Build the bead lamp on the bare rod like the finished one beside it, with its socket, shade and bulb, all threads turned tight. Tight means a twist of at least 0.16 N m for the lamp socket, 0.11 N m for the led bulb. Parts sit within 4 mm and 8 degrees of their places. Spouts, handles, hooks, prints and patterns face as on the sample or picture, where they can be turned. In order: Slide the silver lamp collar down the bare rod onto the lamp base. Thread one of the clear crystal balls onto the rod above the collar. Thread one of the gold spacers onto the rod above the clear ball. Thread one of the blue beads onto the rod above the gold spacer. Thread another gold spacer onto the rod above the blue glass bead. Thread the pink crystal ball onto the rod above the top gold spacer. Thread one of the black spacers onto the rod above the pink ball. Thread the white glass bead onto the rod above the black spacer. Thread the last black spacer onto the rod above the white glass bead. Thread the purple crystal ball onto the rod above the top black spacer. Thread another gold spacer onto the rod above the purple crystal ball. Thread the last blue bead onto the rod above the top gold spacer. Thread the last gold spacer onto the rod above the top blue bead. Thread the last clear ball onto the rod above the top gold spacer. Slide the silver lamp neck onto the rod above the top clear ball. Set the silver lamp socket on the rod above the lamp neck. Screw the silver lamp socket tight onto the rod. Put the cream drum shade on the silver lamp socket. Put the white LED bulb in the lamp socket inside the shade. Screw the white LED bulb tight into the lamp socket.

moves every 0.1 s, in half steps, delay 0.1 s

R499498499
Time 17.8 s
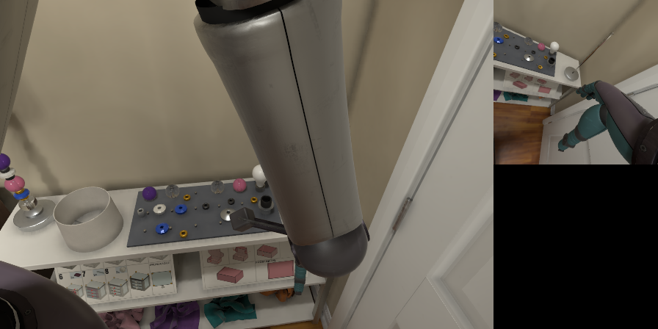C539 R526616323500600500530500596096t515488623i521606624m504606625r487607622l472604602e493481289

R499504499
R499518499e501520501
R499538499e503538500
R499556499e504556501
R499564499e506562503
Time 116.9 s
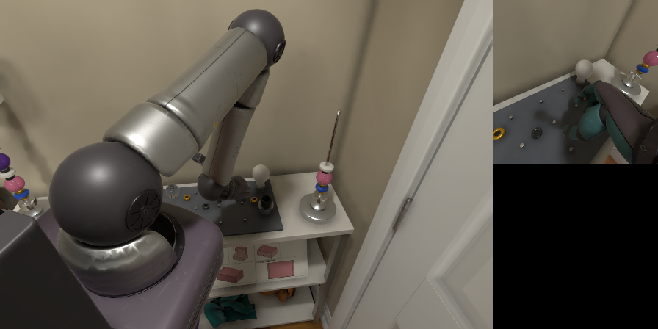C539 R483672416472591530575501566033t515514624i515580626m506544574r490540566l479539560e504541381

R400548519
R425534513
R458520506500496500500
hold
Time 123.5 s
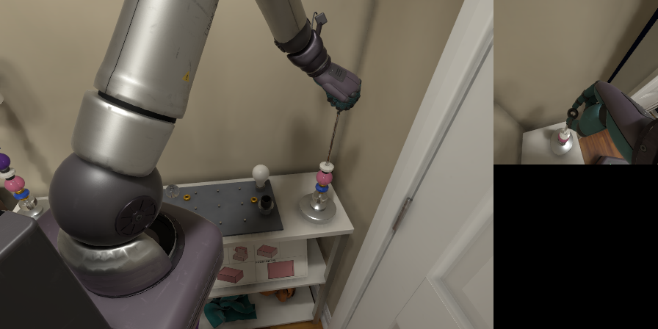C539 R560592417519591537589500454010t516529624i515564625m507545565r490542558l478541552e494490347

R500570497
R500592497
R499612496
R497626497t500508498i501493498
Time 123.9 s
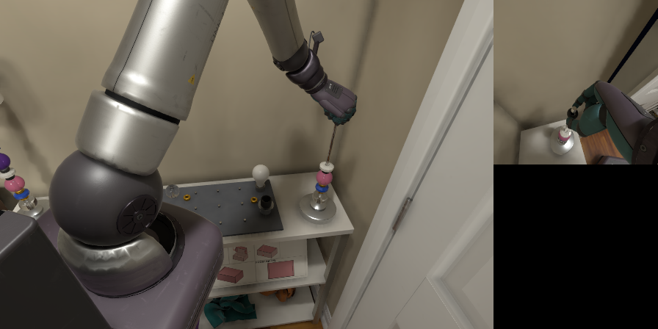C539 R560603418519591537589500454010t516529624i515564625m507545565r490542558l478541552e497494352

R499632496t500506499i501494499
R497634497t500508498i501493498m500500499
R500622497t500509498i501491498r500500499l501501499
R500606497t500511497i501490497m500500498
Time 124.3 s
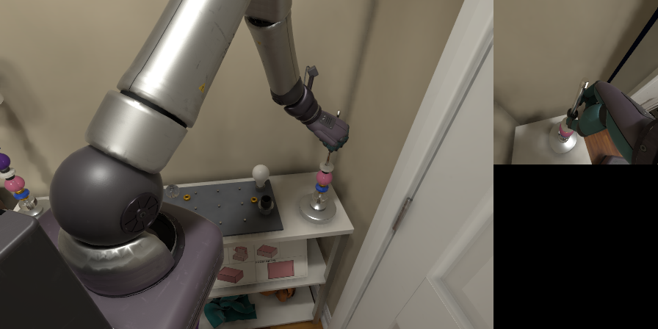C539 R560624417519591537589500454010t516529624i516564625m507545565r490542558l478541552e500505362

R500580497t500512497i501489497r500501499
R500556497t501513496i502487496r500501499
R500532497t501512497i502489497
R499514499t500507498i501493498
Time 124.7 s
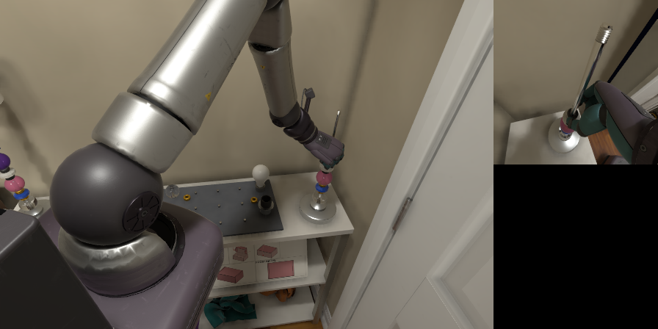C539 R560638417519591537589500454009t516530624i515563625m507545563r490543556l479542551e503516370

Rt499506499i500495499
Rm500500501r500499501l500500501
Rt499506498l500499501
Rt499507498i501493498
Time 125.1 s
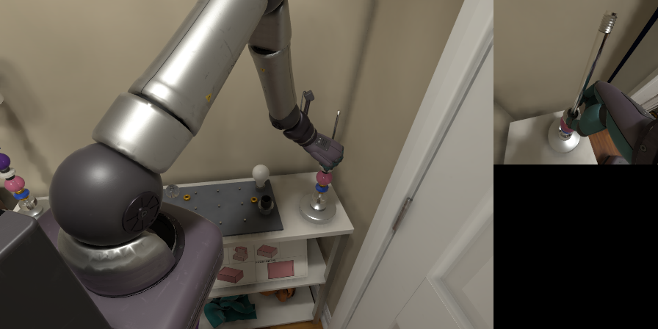C539 R560638417519591537589500454010t516529624i515564626m507545563r490543557l478542552e503516370

Rt500503499i501496499
R501500499500498500500t500500501i500499500m500500499r500501499l500501499
R496496487t500498500i500502500
R486492469t500496500i500504500
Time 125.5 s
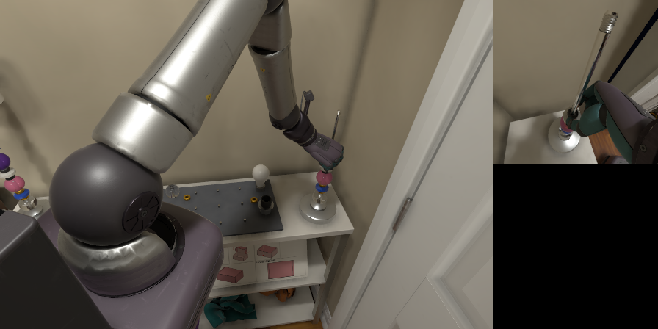C539 R560638418519591537589500454012t516528625i515565626m507545563r490543557l478542552e503516370

R460488452501494501500t500490500i500511500m500500502r500499502l500500501
R429490444501488501500t500480500i500520500m500499506r500498503l501498505
R399500457500478500500t499483500m499500506r500497504l500499504e466468497
R381514478500472500500m499500506r500499506l501497504
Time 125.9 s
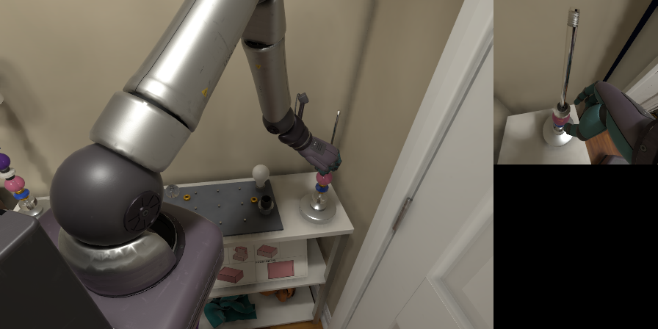C539 R551637410517591539591500459038t516511625i515584626m507544568r490541560l478540555e499511368

R370526504500464500500t499497500m500500505l501498503
R367534515500462500500m500499504l501499503
R363536520500460500500r500500502
R363534520500460500500m500500501
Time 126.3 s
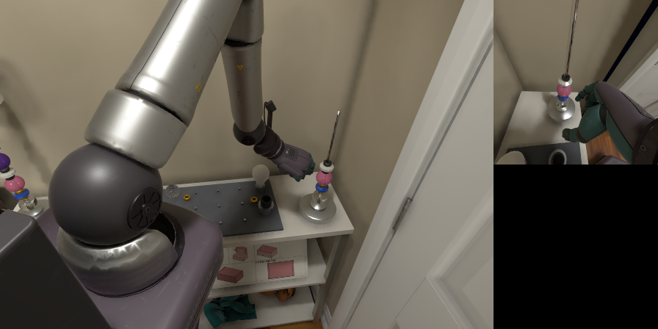C539 R530642412509591541598500478042t515508625i515586626m506543573r490541565l479539559e494511372

R363534520501460501500l500500501
R364534521501460501500m500500501
R364534521501460501500
R364534521500460500500
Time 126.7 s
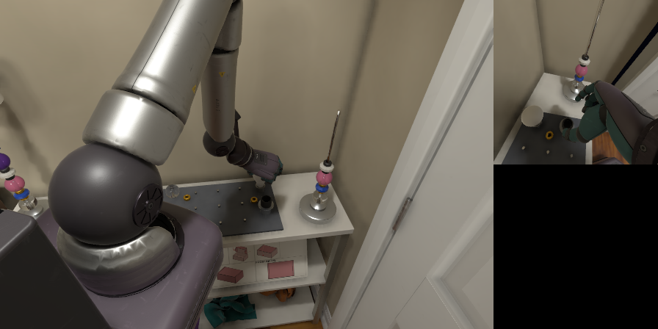C539 R508647415500591542600500500042t515508625i515586626m506543574r490540566l479539559e488515378

R364534521500460500500
R364534521500460500500
R364534521501460501500
R364534521501462501500
